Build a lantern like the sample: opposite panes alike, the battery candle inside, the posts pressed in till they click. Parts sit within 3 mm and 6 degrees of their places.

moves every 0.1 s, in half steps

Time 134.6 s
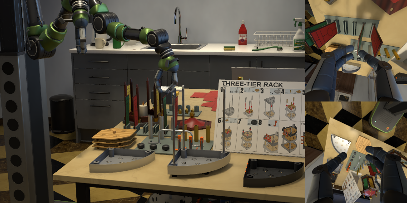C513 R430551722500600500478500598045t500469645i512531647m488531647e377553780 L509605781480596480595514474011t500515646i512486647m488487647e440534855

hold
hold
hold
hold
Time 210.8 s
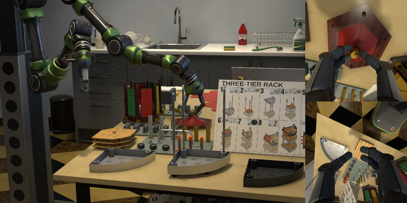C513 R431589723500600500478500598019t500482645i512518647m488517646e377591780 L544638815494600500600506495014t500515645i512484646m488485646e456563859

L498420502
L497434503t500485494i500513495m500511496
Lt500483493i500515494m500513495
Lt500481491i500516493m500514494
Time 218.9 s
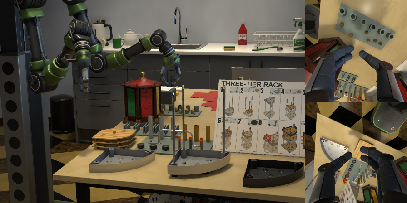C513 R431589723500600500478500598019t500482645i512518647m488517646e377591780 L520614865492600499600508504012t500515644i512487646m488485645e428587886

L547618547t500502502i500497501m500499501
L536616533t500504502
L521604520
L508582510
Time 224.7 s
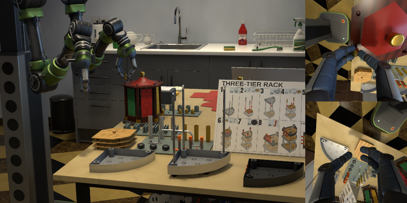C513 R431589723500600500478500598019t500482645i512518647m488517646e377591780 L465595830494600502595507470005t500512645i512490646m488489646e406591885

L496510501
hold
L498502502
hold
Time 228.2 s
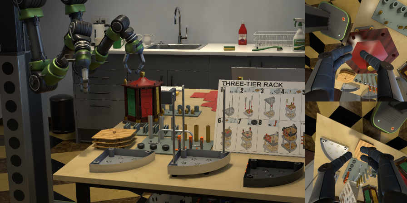C513 R431589723500600500478500598019t500482645i512518647m488517646e377591780 L475592846493600499600507506017t500517645i512483646m488484646e408591886

L607502569502450500500i500501501
L612512562502450500500t500497499i500502499m500502499
L612522555502450498500t500500501i500501500m500500501
L611536548500450498500m500499500
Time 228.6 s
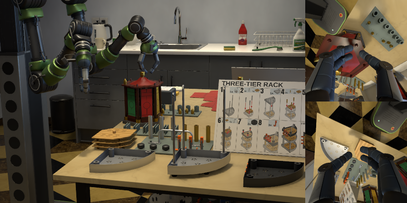C513 R431589723500600500478500598019t500482645i512518647m488517646e377591780 L494595856493600498594507534015t500516645i512485646m488484647e418589883

L607550542500450498500t500501501
L600568536500450498500
L592580529502450498500
L584592521502450498500
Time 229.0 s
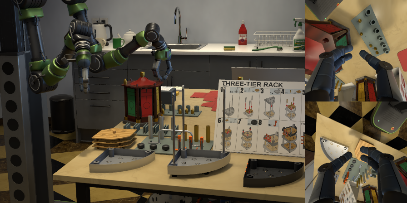C513 R431589723500600500478500598019t500482645i512518647m488517646e377591780 L510606861494600496580507559016t500517646i512484646m488484646e427587883

L577600516502450498500
L570606511502450498500
L565608508500452498500
L561610507500452498500
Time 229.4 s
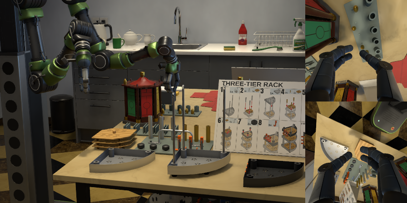C513 R431589723500600500478500598019t500482645i512518647m488517646e377591780 L522623863496600495561507579016t500517646i512484646m488484646e434584881

L556606504500452498500
L546594504500458498500
L535576503502466498500
L521548504500478500500
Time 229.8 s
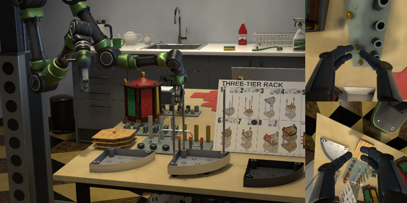C513 R431589723500600500478500598019t500482645i512518647m488517646e377591780 L530638863497600494541507591016t500517646i512484646m488484646e442580879

hold
L502506502
hold
hold
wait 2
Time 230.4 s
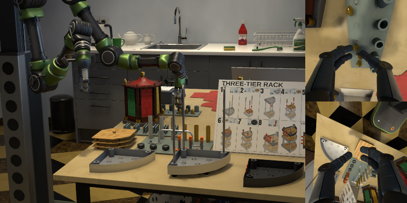C513 R431589723500600500478500598019t500482645i512518647m488517646e377591780 L531640863497600494538507592016t500517646i512484646m488484646e444578879

hold
L498500500
hold
hold
L500498500
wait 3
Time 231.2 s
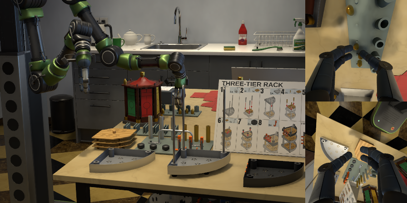C513 R431589723500600500478500598019t500482645i512518647m488517646e377591780 L531640863497600494538507592016t500517646i512484646m488484646e444578878

L498510500
L496520501502500498500
L496532501
L496536501
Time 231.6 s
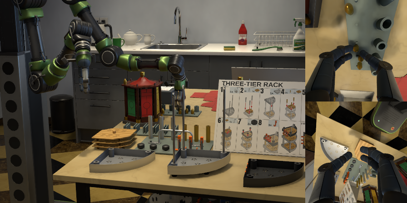C513 R431589723500600500478500598019t500482645i512518647m488517646e377591780 L531643863498600494538506592016t500517646i512484646m488484646e444578878

L498532502
L500522502t500495499i500504500m500503500
L498512502t500494499m500504500
L498506500i500504500m500504500
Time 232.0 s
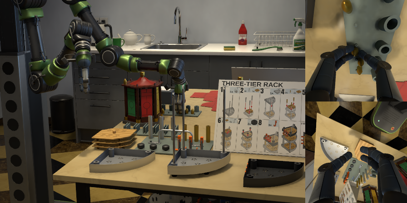C513 R431589723500600500478500598019t500482645i512518647m488517646e377591780 L531648863498600494538506592011t500514645i512486647m488486646e445578878

L498502500t500501500i500499500m500504500
Lt500499499i500502499m500501499
Lt500495498i500505498m500503499
Lt500490496i500507497m500504498
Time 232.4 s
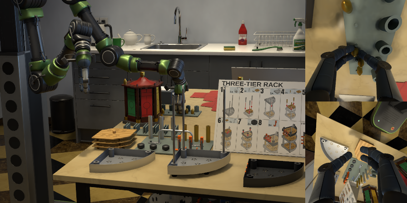C513 R431589723500600500478500598019t500482645i512518647m488517646e377591780 L531648863498600494538506592008t500512645i512488646m488487646e445578878

Li500507498m500505498
L498496502m500506498
L498482502
L498466500
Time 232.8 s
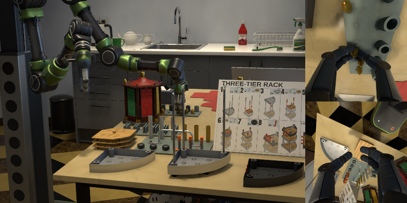C513 R431589723500600500478500598019t500482645i512518647m488517646e377591780 L531647863498600494538506592006t500511644i512488646m488487646e445578878

L498444500
L498432500
L496444501
hold
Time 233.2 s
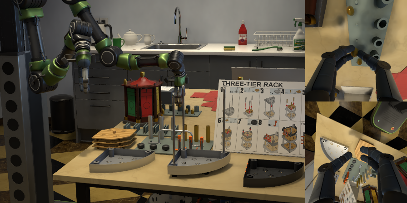C513 R431589723500600500478500598019t500482645i512518647m488517646e377591780 L531638863498600494538506592006t500511644i512488646m488487646e444578878

hold
hold
L500496502
hold
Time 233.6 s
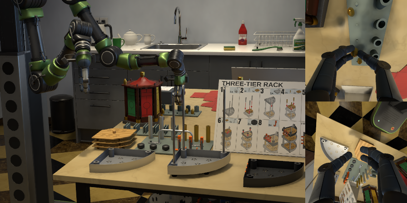C513 R431589723500600500478500598019t500482645i512518647m488517646e377591780 L531637863498600494538506592006t500511644i512488646m488487646e444578878

L495482489500506500500
L489454468500518500500
L480424447500530500500
L475404432500540500500
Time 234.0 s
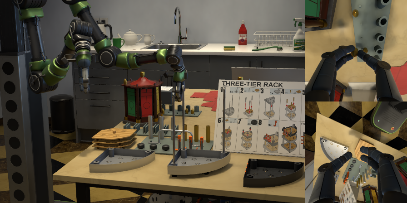C513 R431589723500600500478500598019t500482645i512518647m488517646e377591780 L530629858497600495548506588006t500511644i512488646m488487646e442579877

L471396424498544500500
L468394421498544500500
L464394420500544500500
L458396419500544500500
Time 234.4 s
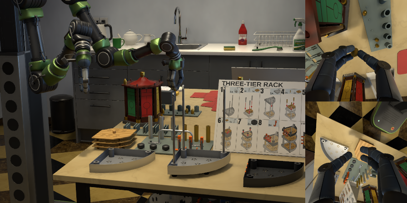C513 R431589723500600500478500598019t500482645i512518647m488517646e377591780 L525612845496600496568506573006t500511644i512488646m488487646e441579873

L448404419500544502500
L434412420500544502500
L418428424500544502500
L401448431498544500500
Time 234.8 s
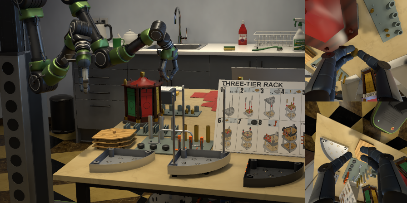C513 R431589723500600500478500598019t500482645i512518647m488517646e377591780 L514598831495600497584506554006t500511644i512488646m488487646e438579868

L388468438498544500500
L379484444498544502500t500494498i500507497m500507497
L378492447500544502500
L380496448500544502500
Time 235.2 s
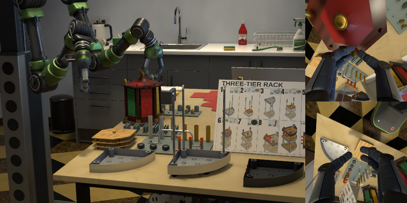C513 R431589723500600500478500598019t500482645i512518647m488517646e377591780 L497596823494600498594506534006t500511644i512489646m488488646e428583867

L392496454500538500500
L410498460498532500500
L437500473498522502500
L464506485
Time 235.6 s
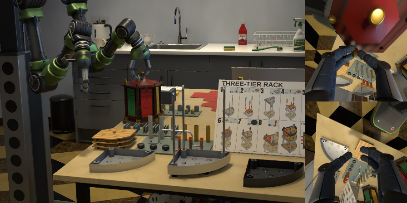C513 R431589723500600500478500598019t500482645i512518647m488517646e377591780 L481595815494600499599506514006t500511645i512489646m488488646e420585868

L485508495500506502500
L494508501
L498506502
L498504502
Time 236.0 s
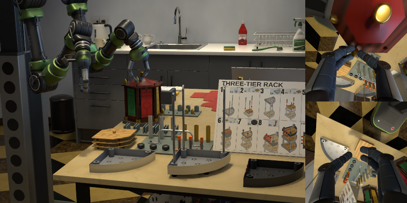C513 R431589723500600500478500598019t500482645i512518647m488517646e377591780 L480597815493600500599507513006t500511645i512489646m488488646e419586869

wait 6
L499498504
hold
hold
hold
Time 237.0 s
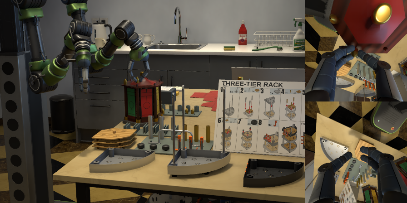C513 R431589723500600500478500598019t500482645i512518647m488517646e377591780 L480597815493600500599507513006t500511645i512489646m488488646e419586869

hold
L496500501
L496502501
L496506501
L498508502
L498510502
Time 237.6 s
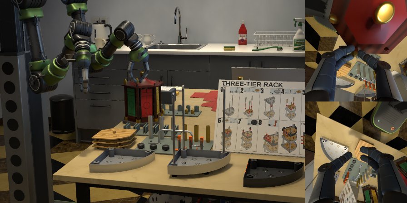C513 R431589723500600500478500598019t500482645i512518647m488517646e377591780 L480598815493600500599507513006t500511645i512489646m488488646e419586869

L498510502
L498512502
L498512502
L498512502
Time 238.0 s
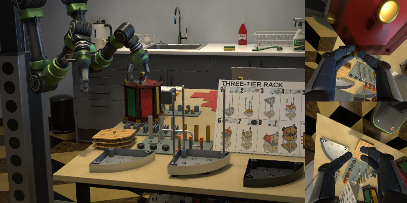C513 R431589723500600500478500598019t500482645i512518647m488517646e377591780 L480600815493600500599507513006t500511645i512489646m488488646e418586870

L498512502
L498512502
L498510502
L498506502498500498500
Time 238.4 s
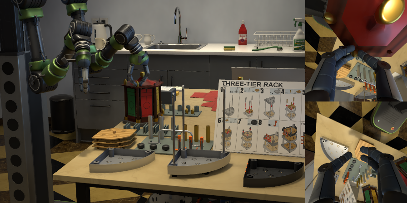C513 R431589723500600500478500598019t500482645i512518647m488517646e377591780 L480602815493600500599507513006t500511645i512489646m488488645e417587871

hold
L498498502500500500500
hold
Li500506498m500505499
